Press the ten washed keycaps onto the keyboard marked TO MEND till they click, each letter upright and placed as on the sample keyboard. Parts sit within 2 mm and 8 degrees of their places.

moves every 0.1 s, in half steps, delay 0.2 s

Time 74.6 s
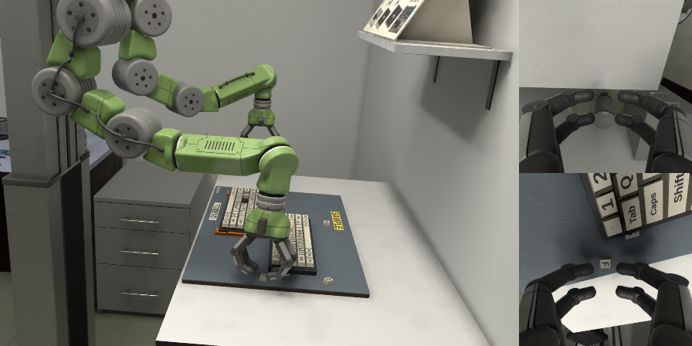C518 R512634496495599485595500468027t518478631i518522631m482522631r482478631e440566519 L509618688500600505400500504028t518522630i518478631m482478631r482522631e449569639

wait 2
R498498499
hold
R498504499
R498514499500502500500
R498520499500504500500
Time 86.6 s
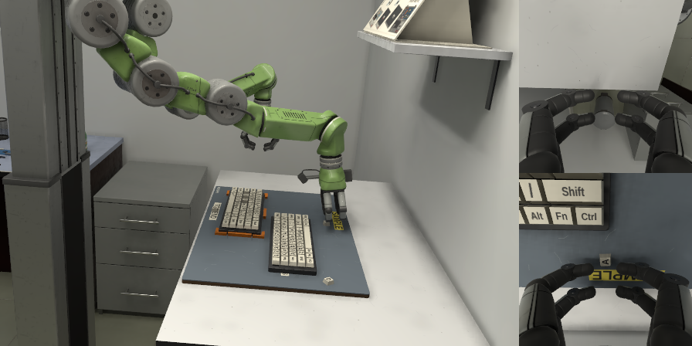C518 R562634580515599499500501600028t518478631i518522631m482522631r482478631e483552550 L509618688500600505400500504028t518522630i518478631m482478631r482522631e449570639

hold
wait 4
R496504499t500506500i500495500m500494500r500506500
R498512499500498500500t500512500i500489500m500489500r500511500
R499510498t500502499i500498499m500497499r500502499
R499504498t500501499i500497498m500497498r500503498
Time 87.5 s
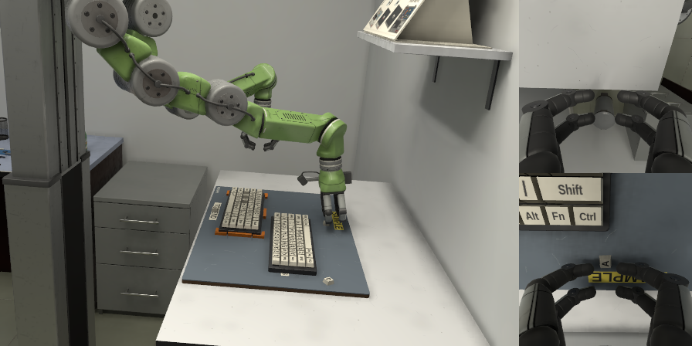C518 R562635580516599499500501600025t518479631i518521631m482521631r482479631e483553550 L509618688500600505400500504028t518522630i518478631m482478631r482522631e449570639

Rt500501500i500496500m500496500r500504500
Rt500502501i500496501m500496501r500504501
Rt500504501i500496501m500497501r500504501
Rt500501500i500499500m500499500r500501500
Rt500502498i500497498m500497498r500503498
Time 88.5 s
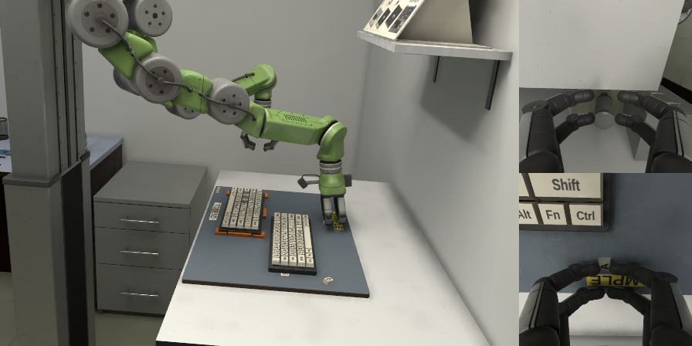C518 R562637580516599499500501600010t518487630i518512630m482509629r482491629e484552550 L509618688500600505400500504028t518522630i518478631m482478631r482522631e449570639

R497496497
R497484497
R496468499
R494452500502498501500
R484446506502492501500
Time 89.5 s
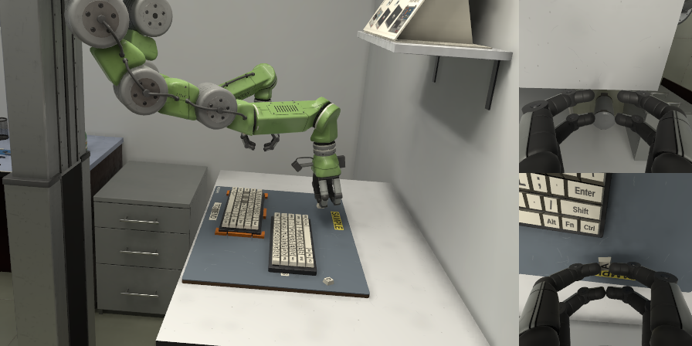C518 R555625585516599503481500598009t518487631i518513631m482508629r482492629e476556549 L509618688500600505400500504028t518522630i518478631m482478631r482522631e449570639

R369500585499406502500
R367502584499406502500
R370502581499408502500
R382502570499418502500
R402502557501432502500
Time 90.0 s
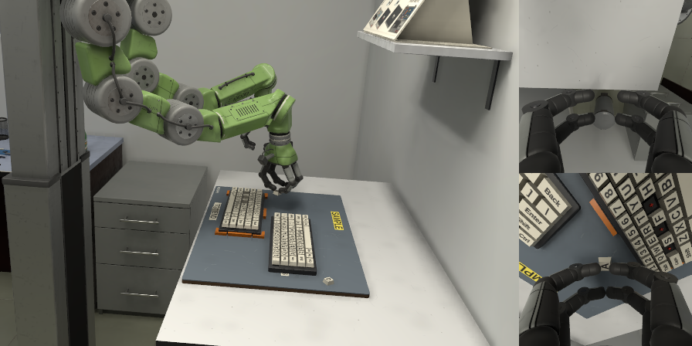C518 R522624607509599513416501554009t518487631i518513631m482508629r482492629e456567551 L509618688500600505400500504028t518522630i518478631m482478631r482522631e449570639

R435500535501456502500
R468502518501478502500
R488510505
R496518501
R498520499
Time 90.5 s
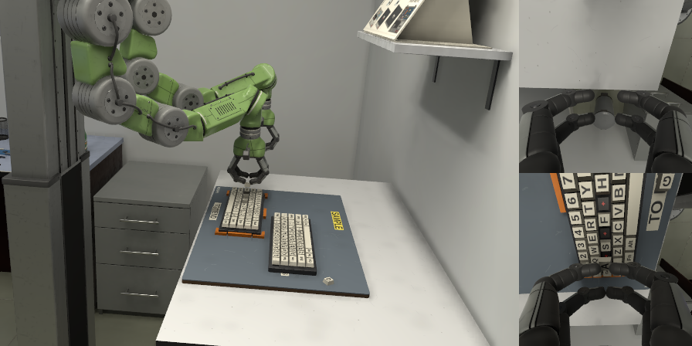C518 R501625620501599515400500506009t518487631i518513631m482508629r482492629e448569554 L509618688500600505400500504028t518522630i518478631m482478631r482522631e449570639

R497518497
R497510497
hold
hold
R499500502501498498500
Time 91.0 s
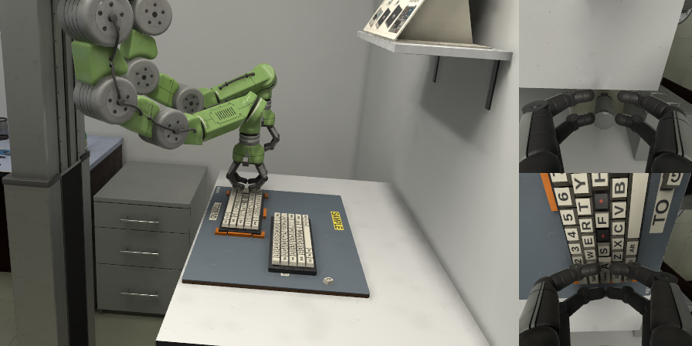C518 R501629620500599516400500506009t518487631i518513631m482508629r482492629e448570553 L509618688500600505400500504028t518522630i518478631m482478631r482522631e449570639

R499502504
R498506501500498500500
R499508498
R499508498
R499508498
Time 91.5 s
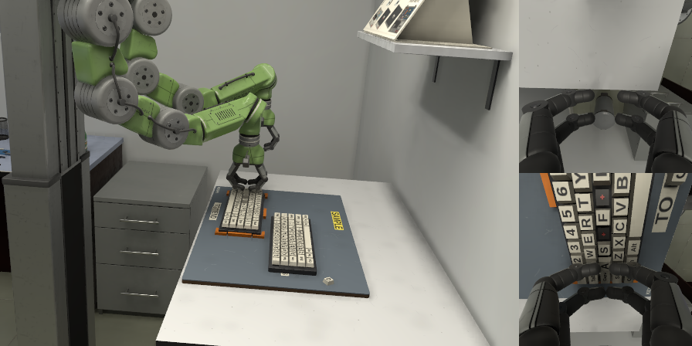C518 R501631621501599515400500504009t518487631i518513631m482508629r482492629e449571554 L509618688500600505400500504028t518522630i518478631m482478631r482522631e449570639

hold
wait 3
R496500499t500502499i500497499
R496498499t500501500i500499500
Rt500499500i500501500r500499500
Rt500498500i500502500m500502500r500498500
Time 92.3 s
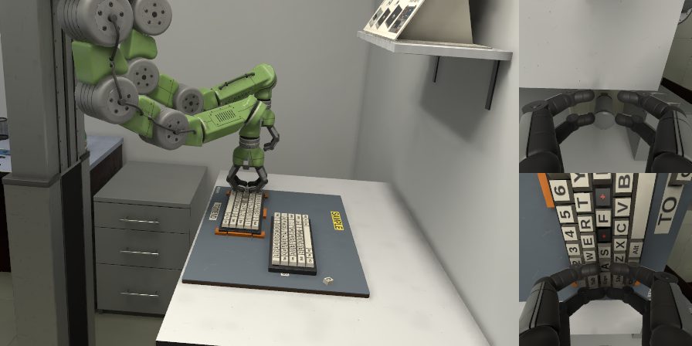C518 R501632621501599515400500504009t518487631i518513631m482508629r482492629e449571554 L509618688500600505400500504028t518522630i518478631m482478631r482522631e449570639

R499496498t500497500i500503500m500503500r500497500
R499492498t500497500i500503500m500504500r500497500
Ri500503500m500506501r500495501
Ri500501500m500505501r500495501
Rm500504501
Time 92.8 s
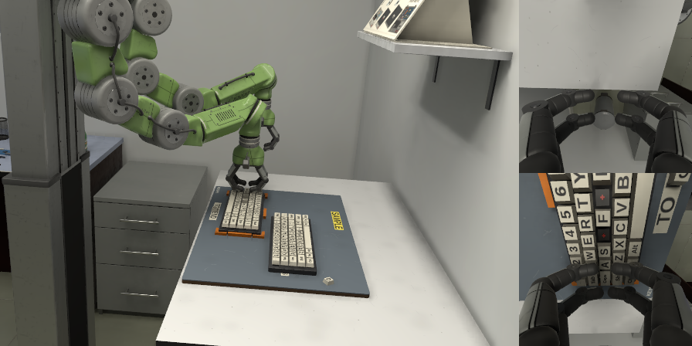C518 R501631621501599516400500504015t518484631i518516631m482511629r482489629e449571554 L509618688500600505400500504028t518522630i518478631m482478631r482522631e449570639

hold
R498498499t500505500i500497500m500498501r500502501
R497496503t500506500i500495500m500496501r500504501
R498496506t500506500i500495500m500495500r500505500
Rt500504500i500495500m500494500r500505500
Rt500503500i500495500m500494500r500505500
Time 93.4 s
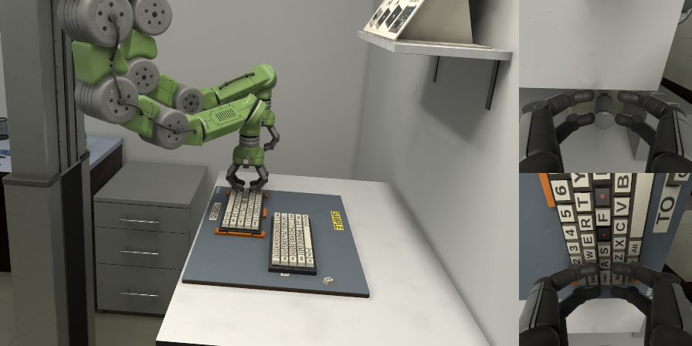C518 R501631622501599516400500504009t518488631i518513631m482513631r482487631e449570554 L509618688500600505400500504028t518522630i518478631m482478631r482522631e449570639

Rt500503500i500495500m500495500r500505500
Rt500504500i500495500m500496500r500505500
Rt500500499i500499499m500499499r500501499
R498500499t500503497i500494496m500493496r500507496
R498502499t500502498i500496497m500495497r500505497
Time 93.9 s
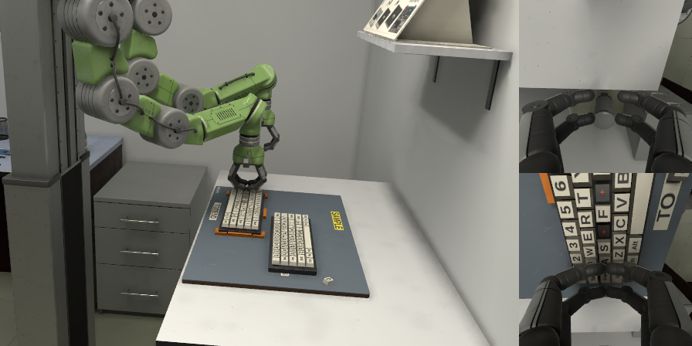C518 R501630622501599516400500504000t518493631i518507631m482507632r482493631e449570555 L509618688500600505400500504028t518522630i518478631m482478631r482522631e449570639

R497504497t500506497i500490495m500489494r500511494
R497510497t500503499i500495498m500494497r500506497
R497518497t500501499i500497499m500496498r500504498
R497526495t500503498i500494497m500493496r500507496
R495534494t500508496i500487493m500485491r500514491
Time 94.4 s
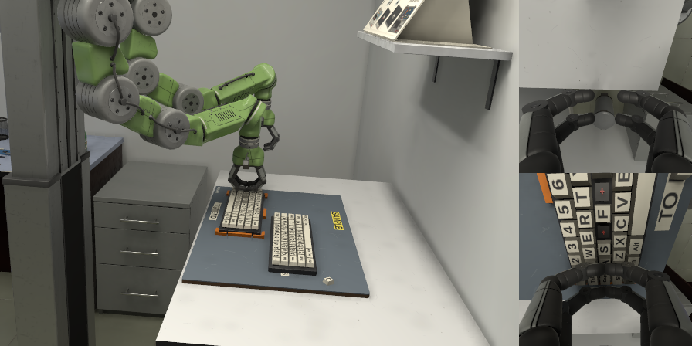C518 R501632622501599516400500504000t518494629i518505630m482506631r482494630e449571555 L509618688500600505400500504028t518522630i518478631m482478631r482522631e449570639

R495534494t500512494i500481489m500479485r500520486
Ri500482490
hold
Ri500482491
R496528493m500481486
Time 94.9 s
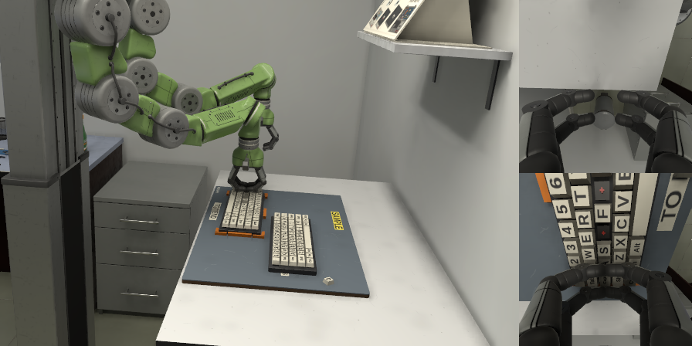C518 R501633622502599515400501504000t518495627i518506627m482505630r482495630e449570555 L509617688500600505400500504028t518522630i518478631m482478631r482522631e449570639

R493516494t500504499i500489496m500489491r500511492
R494498492t500492503i500504501m500504497r500496498
R492478491502494501500t500485503i500515503m500516500r500485500
R489458488502486499500t500485503i500517503m500516501r500484501
R474462476502464501500r500488502
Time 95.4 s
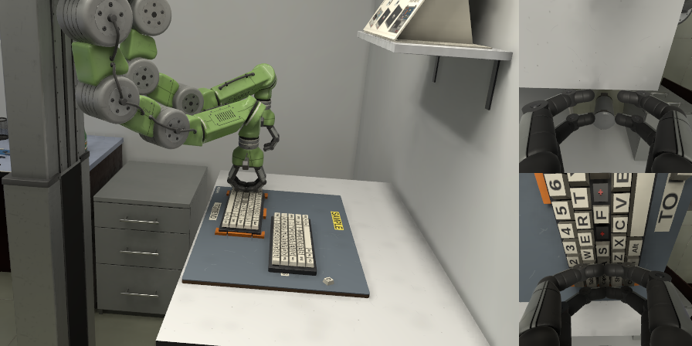C518 R501632622501599514400500504000t518491629i518507628m482507629r482493629e449571555 L509618688500600505400500504028t518522630i518478631m482478631r482522631e449570639

R457480460500438500500
R445492446500416500500
R439498438499404502500
R438502434499398502500
R440502435499396502500
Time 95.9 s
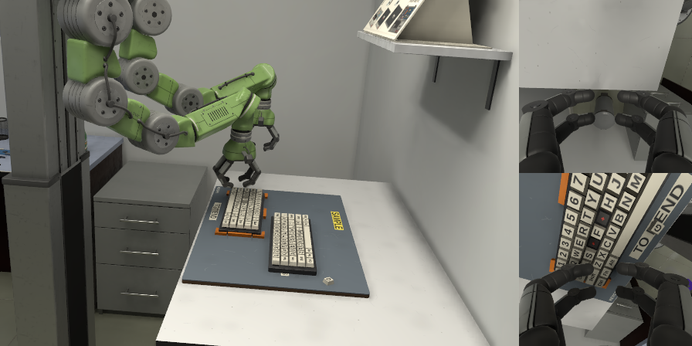C518 R491626612494599514411501454028t518478631i518522630m482522630r482479631e444572548 L509618688500600505400500504028t518522630i518478631m482478631r482522631e449570639

R444500434498400501500
R450500437498412499500
R463506454499436502500
R477514472498460501500
R489526486498482501500
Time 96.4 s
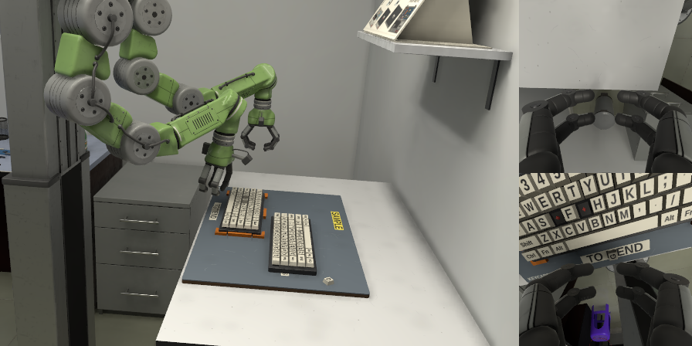C518 R476626595485599504482501402028t518478631i518522631m482522630r482479631e433577537 L509618688500600505400500504028t518522630i518478631m482478631r482522631e449570639

R497534495500494500500
R500532500
R498524499500500500500
R497514497
hold
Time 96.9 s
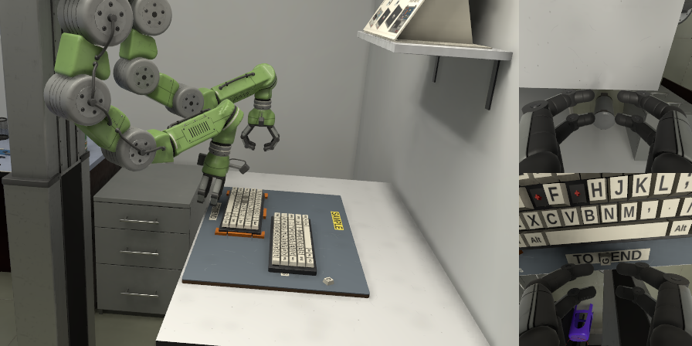C518 R475633593485599502491500400028t518478631i518522630m482522630r482479631e432579536 L509618688500600505400500504028t518522630i518478631m482478631r482522631e449570639

hold
hold
R498506499t500507500i500495500m500495500r500506500
R498514499500498500500t500512500i500489500m500489500r500511500
R498512499t500502499i500498499m500498499r500502499
R499504498t500501498i500497498m500497498r500502498
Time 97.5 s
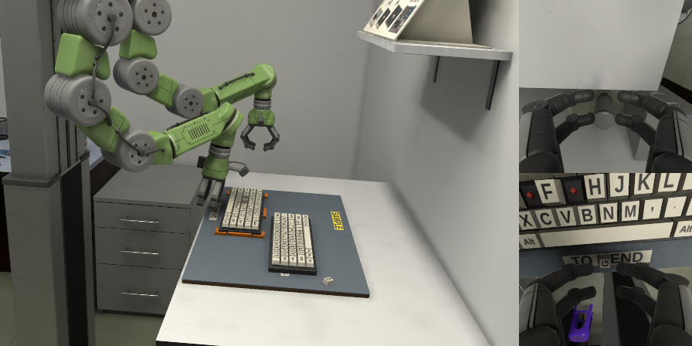C518 R475635593485599501490500400025t518480631i518521631m482521630r482480631e432580536 L509618688500600505400500504028t518522630i518478631m482478631r482522631e449570639

R497500497t500501500i500496500m500496500r500504500
R497500497t500502501i500496501m500496501r500504501
Rt500503501i500496501m500496501r500504501
Rt500500499i500499500m500499500r500501500
Rt500502498i500497498m500497498r500503498
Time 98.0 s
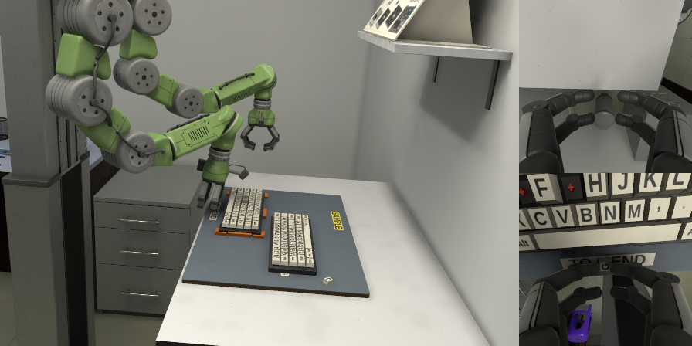C518 R475637593484599501491500400011t518486630i518513630m482513630r482487630e432581536 L509618688500600505400500504028t518522630i518478631m482478631r482522631e449570639

Rt500502499
Ri500496498r500503499
hold
Rt500503499m500499500
hold
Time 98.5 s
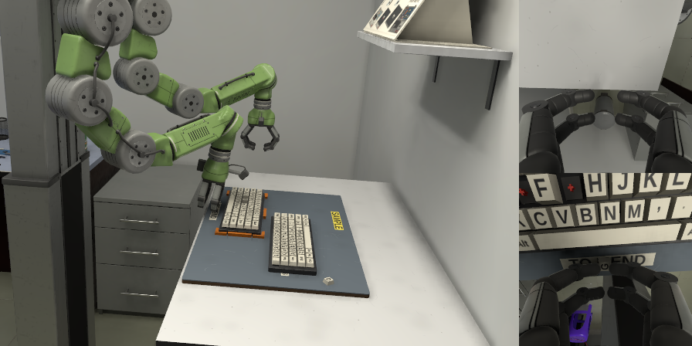C518 R475637593484599501491500400010t518487630i518512630m482510629r482491629e432581536 L509618688500600505400500504028t518522630i518478631m482478631r482522631e449570639

hold
hold
R499502498
hold
hold
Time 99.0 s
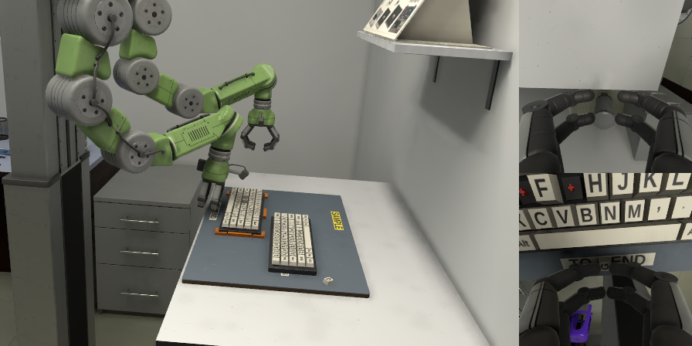C518 R475636593485599501491500400009t518487631i518513631m482509629r482492629e432581536 L509618688500600505400500504028t518522630i518478631m482478631r482522631e449570639

R499486498
R499468498
R501450498500504500500
R504446501500512500500
R515462506500534500500
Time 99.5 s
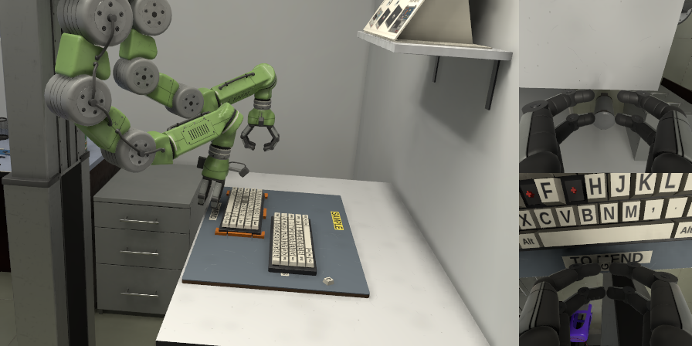C518 R475634593485599501491500400009t518487631i518513631m482509629r482492629e432580536 L509618688500600505400500504028t518522630i518478631m482478631r482522631e449570639

R530482513500560500500
R545494517500584500500e521496513
R555498520500598500500e523498513
R559500519500606500500e521496513
R561498518501606498500e521492513
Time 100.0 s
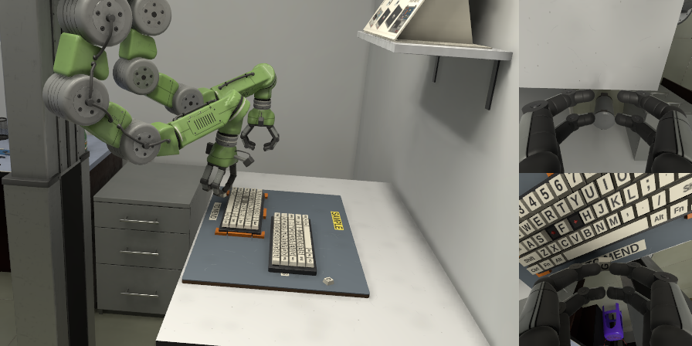C518 R481625596486599507451500413009t518487631i518513631m482509629r482492629e436576538 L509618688500600505400500504028t518522630i518478631m482478631r482522631e449570639

R558498515501600498500e520492510
R549498510501586498500e516492509
R534498506501560498500e510496507
R518500501501534498500
R504506499
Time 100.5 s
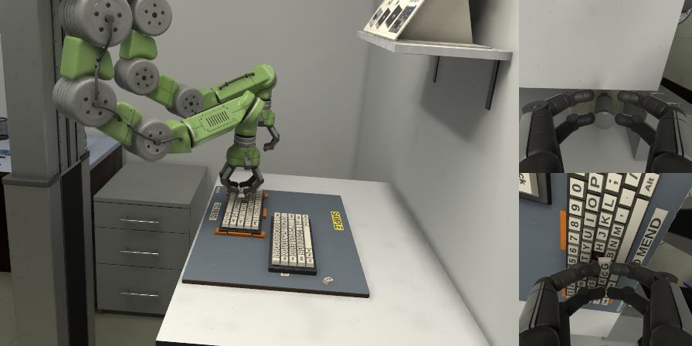C518 R497626601497599515401499485009t518487631i518513631m482509629r482492629e441574541 L509618688500600505400500504028t518522630i518478631m482478631r482522631e449570639

R501512498
R499516498
R499516498
R496510499
hold
